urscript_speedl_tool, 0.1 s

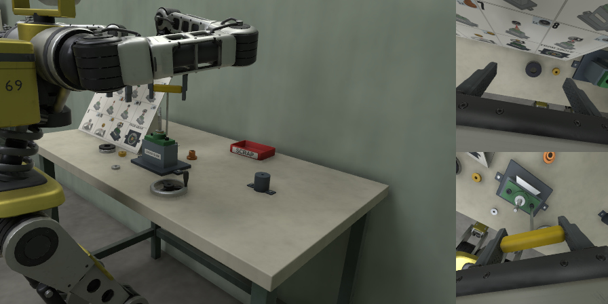R -167 158 1032, 0 100 0, 100 0 8, 83. L -372 203 1232, 0 100 0, 75 0 -66, 110. Base. Camera 388, 2 30 95, 100 -6 0

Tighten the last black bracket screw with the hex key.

speedl(in_tool([0.000, 0.000, 0.000, 0.00, 0.00, 0.00]), a=5) # right
rq_move(85) # right
speedl(in_tool([0.000, 0.000, 0.000, 0.00, 0.00, 0.00]), a=5) # left
rq_move(0) # left
set_base([0.000, 0.000, 0.00])
